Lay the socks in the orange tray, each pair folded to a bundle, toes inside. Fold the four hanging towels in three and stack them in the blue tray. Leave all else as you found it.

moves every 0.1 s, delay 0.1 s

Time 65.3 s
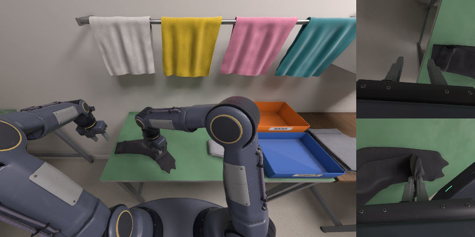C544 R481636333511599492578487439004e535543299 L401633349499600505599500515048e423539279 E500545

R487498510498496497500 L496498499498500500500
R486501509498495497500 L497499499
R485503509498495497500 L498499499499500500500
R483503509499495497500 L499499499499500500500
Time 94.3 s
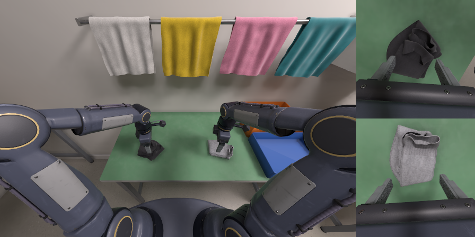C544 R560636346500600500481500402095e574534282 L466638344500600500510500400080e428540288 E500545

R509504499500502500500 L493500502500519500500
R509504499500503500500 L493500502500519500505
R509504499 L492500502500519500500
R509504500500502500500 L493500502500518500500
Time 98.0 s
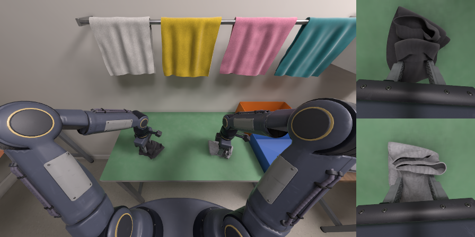C544 R565650345500600500473500404051e573537289 L461650347499600499473499404044e426544296 E500545

hold
hold
R500502499500500500503
R500502499500500500491 L500502499500501500490
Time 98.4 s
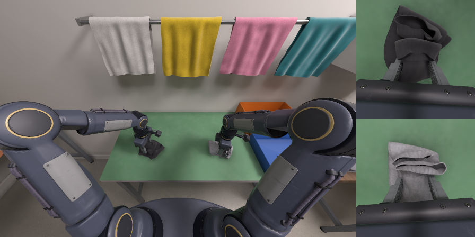C544 R565650345500600500473500404051e573537289 L461650347500600500473500404053e425544295 E500545

L500502499500501500490
L500502499501500500490
R500501498500500499490
L500502499
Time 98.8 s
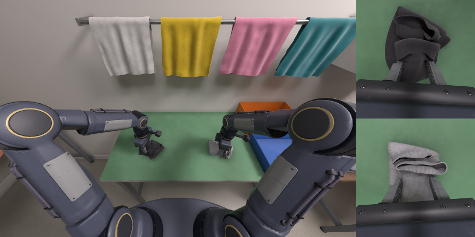C544 R565650345500600500473500404052e573537289 L461650347500600500472500404043e425544295 E500545

R500501499500500500500
R500502500500500500493 L500502499500500500495
L500502499500500500492
hold
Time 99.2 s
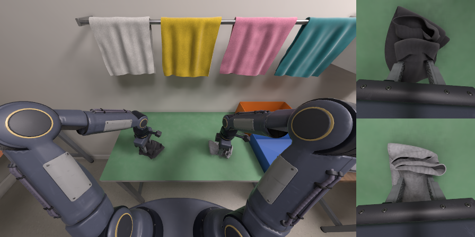C544 R565650345500600500473500404044e573537289 L461650347500600499472499404043e425544295 E500545

R500501499500500500490 L500502500501500500500
hold
hold
R500501500500500500495 L500502499501500500494
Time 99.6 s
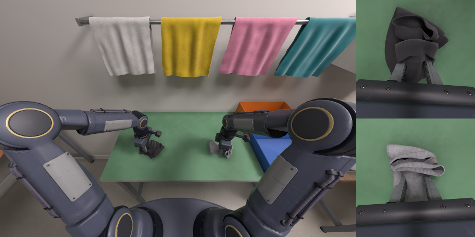C544 R565650345500600500473500404035e573537289 L461650347500600499472499404036e425544296 E500545

hold
R500501499500500500497
R499501499500500500490 L500502500500500500490
L500502500500500500490
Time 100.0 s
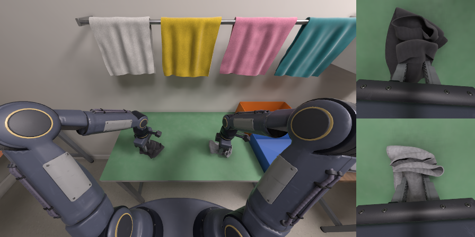C544 R565650345500600500473500404025e573537289 L461650347500600500472500404025e425544295 E500545

L500503500501500500490
R500501499500500500490 L500502499501500500490
L500502499500500500490
hold
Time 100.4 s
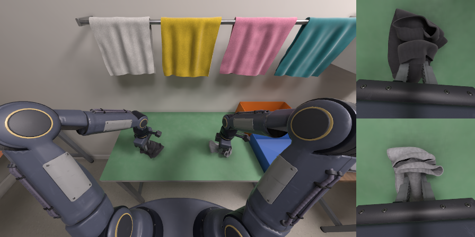C544 R565650345500600500472500404020e573537289 L461650347500600500472500404023e426544295 E500545

hold
R500502500500500500490 L500503499501500500491
hold
R500501499
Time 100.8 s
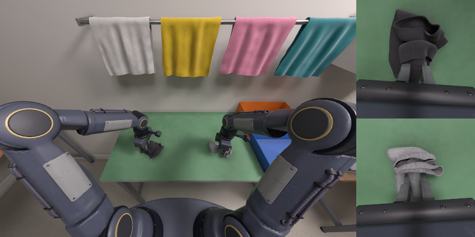C544 R565650345500600500472500404018e573537290 L461650347500600500472500404017e426544295 E500545

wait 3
L501503499500500500493
L501503499500500500493
hold
L500503499
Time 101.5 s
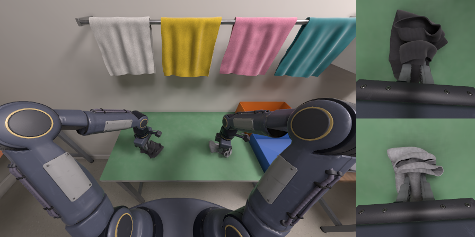C544 R565650345500600500472500404018e573537289 L461650347500600500472500404015e426544295 E500545

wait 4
L500502499
R500497499 L500498499
R500491499 L500493499
R500486500 L501487499
R500482499 L501482499
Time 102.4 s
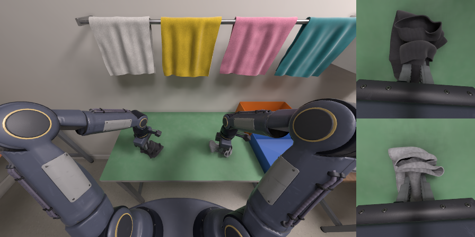C544 R565649344500600500472500404018e574536288 L461649347500600500472500404014e425544294 E500545

R500479499 L500479499
R500477499501499500500 L500477499
R499476500500497500500 L501476500500497500500
R498473500500495500500 L503473501500495500500
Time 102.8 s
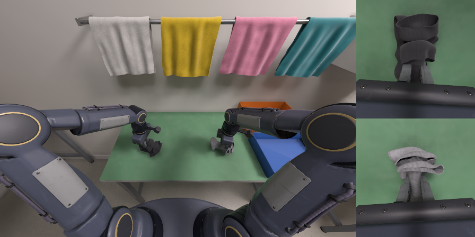C544 R565641344500600500473500404017e575535282 L461641347500600500472500404014e425541289 E500545

R497469502500493500500 L505469502500494500500
R496466502500493500500 L506466502500493500500
R495463503500493500500 L508463503500493500500
R494460503500493500500 L509459504500493500500
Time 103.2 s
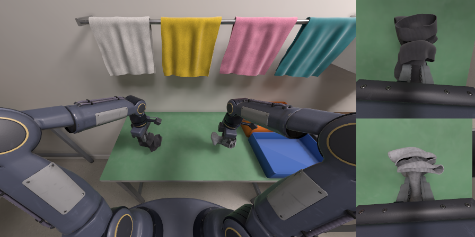C544 R564628345500600500481500402017e577534277 L462628348500600500480500402014e426539285 E500545

R494458504500493500500 L510457505500493500500
R494457504500494500500 L511457505500494500500
R495471503500496500500 L508472503500496500500
hold
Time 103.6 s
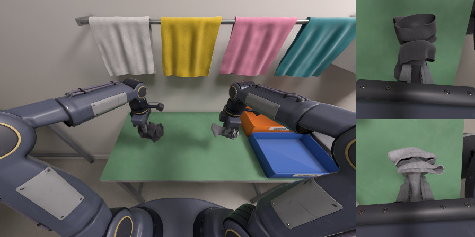C544 R562611347500600500490500401017e578533273 L467611350500600500490500401014e428538283 E500545

hold
L499500499
hold
R500499499500499500500
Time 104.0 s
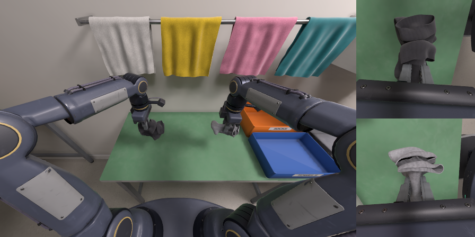C544 R561609348500600500491500400017e578533273 L467608350500600500491500400014e429538283 E500545

R500499499
L499499500
hold
hold
L500500499
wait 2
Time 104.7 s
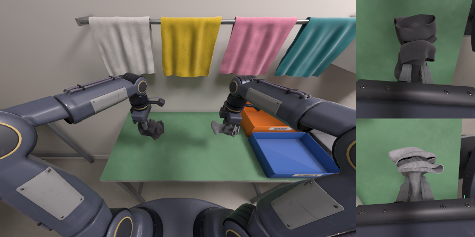C544 R561608348500600500492500400017e578533273 L467608350500600500491500400014e429538283 E500545

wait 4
B500496500
B501488500
B501477500
B502467500
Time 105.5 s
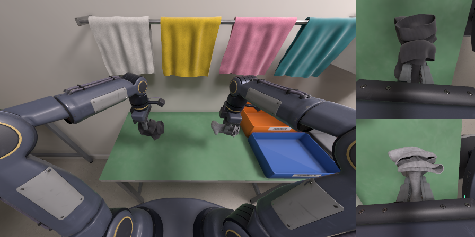C544 R561608348500600500492500400017e578533273 L467608350500600500491500400014e430538283 E500545

B502458500
R501500499 B502450500
B503443500
B503436500
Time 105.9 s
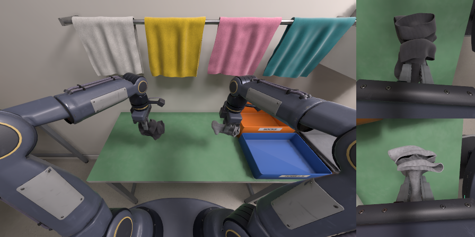C544 R561608348500600500492500400017e578533273 L467608350500600500491500400014e429538283 E500545

B503432500
B503429500
B504429500
B504429501
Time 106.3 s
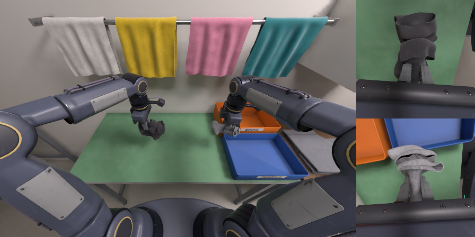C544 R561609348500600500492500400017e577533273 L467608350500600500491500400014e428538283 E500545

B503432500
B503436500
B503441500
B503447500
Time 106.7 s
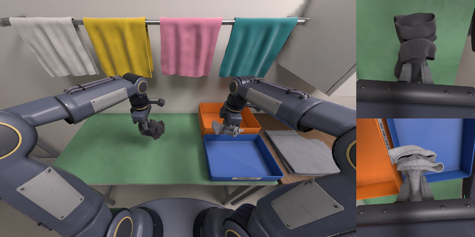C544 R561609348500600500492500400017e577533273 L467608350500600500491500400014e428538283 E500545

B502457500
B502464500
B501474500
B501485500
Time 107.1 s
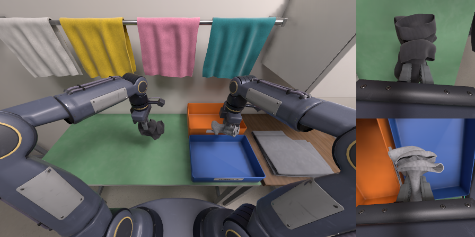C544 R561609348500600500492500400017e577533273 L467608350500600500491500400014e428538283 E500545

hold
hold
hold
hold
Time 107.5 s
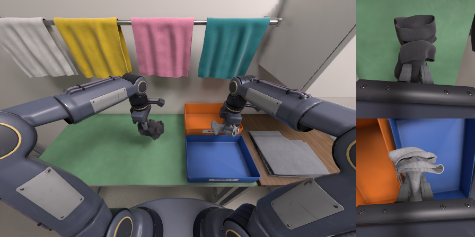C544 R561609348500600500492500400017e578533273 L467608350500600500491500400014e429538283 E500545

hold
hold
hold
R508501516504499500500
